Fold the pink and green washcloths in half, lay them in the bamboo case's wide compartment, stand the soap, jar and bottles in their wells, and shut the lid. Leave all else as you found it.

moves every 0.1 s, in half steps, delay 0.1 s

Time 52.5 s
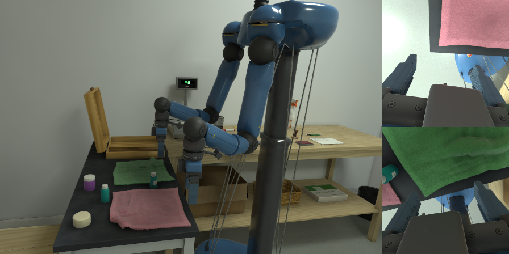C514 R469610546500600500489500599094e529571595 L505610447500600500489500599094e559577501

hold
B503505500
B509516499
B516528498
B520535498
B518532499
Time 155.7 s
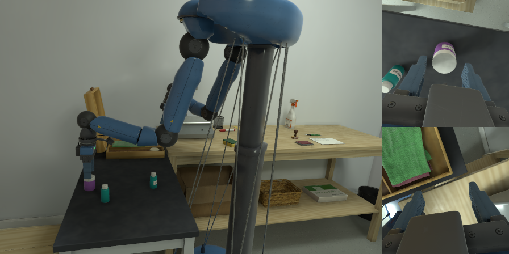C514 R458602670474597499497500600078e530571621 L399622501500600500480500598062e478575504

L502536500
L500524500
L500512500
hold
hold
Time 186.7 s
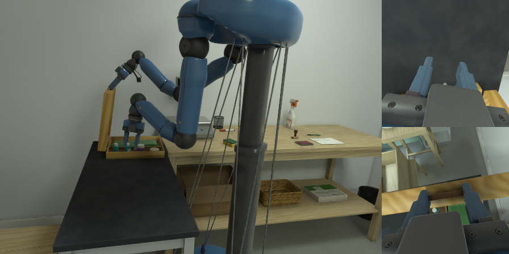C514 R390544622435574486479500598058e490548615 L430607552485599492401485505042e497578509

R593524519498500508500
R591530519496500508500
R589536519497500510500
R585542517497500510500
R583546517498500508500
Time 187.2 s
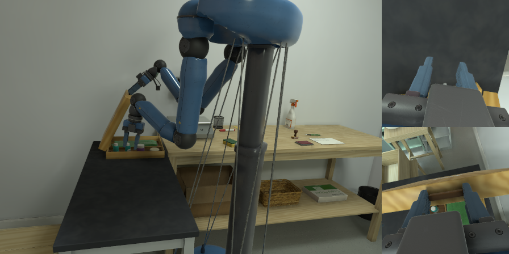C514 R415551628427566484479500598058e513566615 L430607552485599492401485505042e497578509

R581552515498500506500
R577558516498500504500
R573564514
R567568514500498500500
R563572512
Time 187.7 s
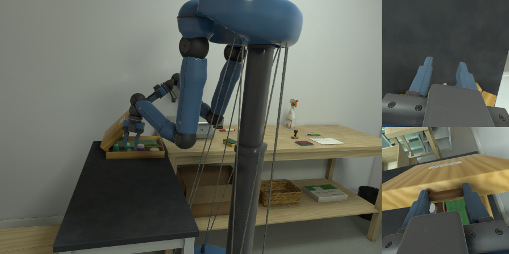C514 R437566633423561484479500598058e539576608 L430607552485599492401485505042e497578509

R559576513
R555580511
R549584509
R543586510
R539590508
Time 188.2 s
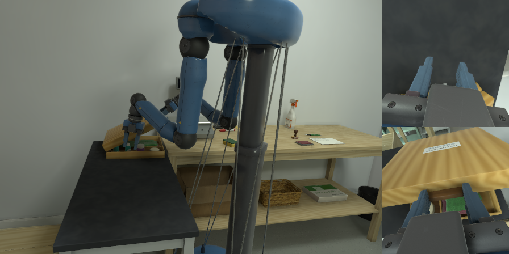C514 R453587636423561483479500598058e557578597 L430607552485599492401485505042e497578509

R532592506
R526588505
R518578503
R514562501
R508544502
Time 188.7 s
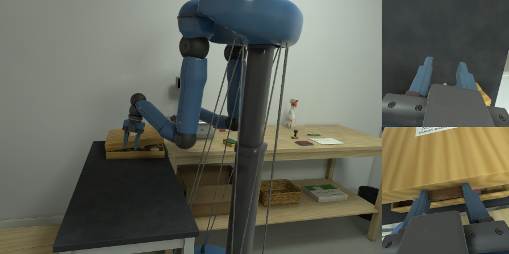C514 R462612638422561483479500598058e563577591 L430607552485598492401485505042e497578509

R506532500
R504520500
R502512500
R502506500
R500504500
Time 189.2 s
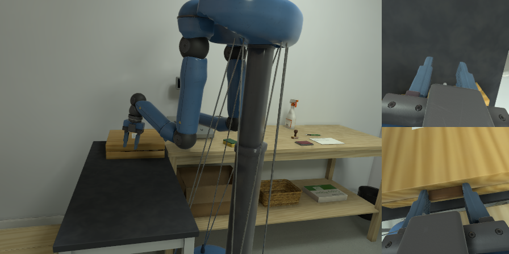C514 R463620638422560483479500598058e564577590 L430607552485599492401485505042e497578509

R500506500
R500506500
R500506500
R500504498
R500504498
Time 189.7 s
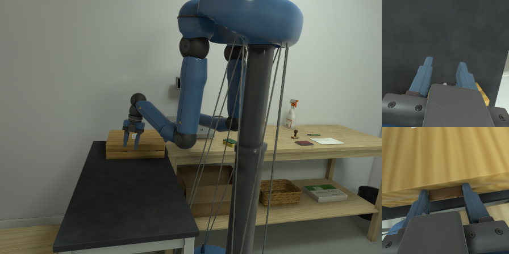C514 R463621638422561483479500598058e563577590 L430607552485598492401485505042e497578509

R500504498
R500504500
hold
hold
hold
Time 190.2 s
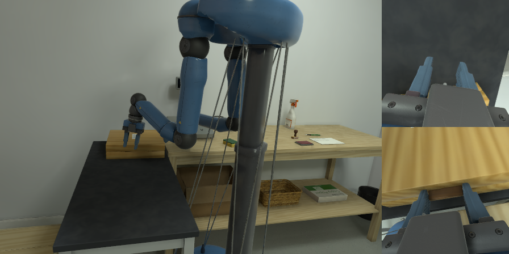C514 R463622638422561483479500598058e563577590 L430607551484598492401485505042e497578509

R500502498500500498516
hold
hold
hold
R500500500
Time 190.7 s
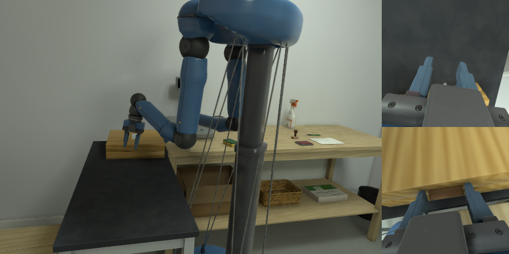C514 R463622638422561483479500598071e563577590 L430607552485598492401485505042e497578509

hold
R504494502
R518480505
R537464508
R549440509
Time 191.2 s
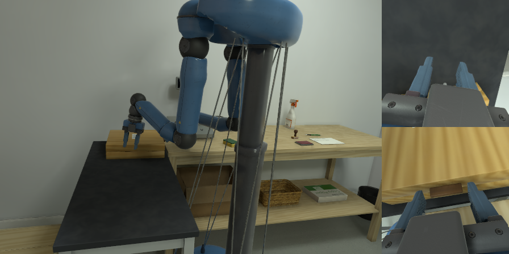C514 R466619639423561483479500598074e564577589 L430607552485599492401485505042e497578509

R551428509
R541436508
R526456505
R510478503
hold
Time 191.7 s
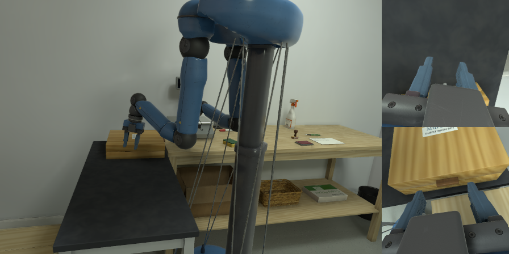C514 R477604641423561484479500598074e565576584 L430607551485599492401485505042e497578509

hold
hold
hold
hold
hold
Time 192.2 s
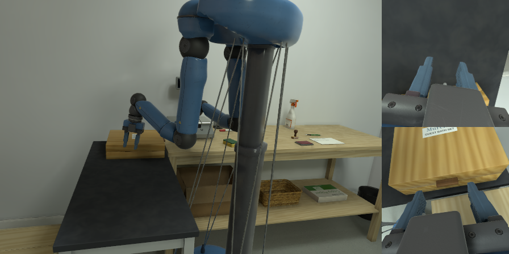C514 R476604641423561483479500598074e565576584 L430607552485599492401485505042e497578509

hold
hold
hold
hold
hold
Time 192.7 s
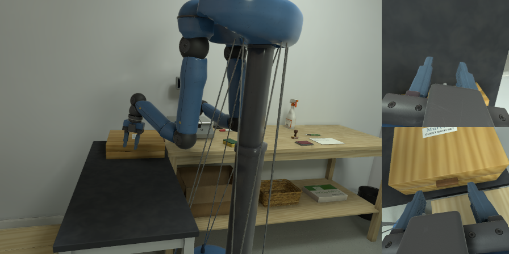C514 R476604641423561483479500598074e565576584 L430607552485599492401485505042e497578509

done
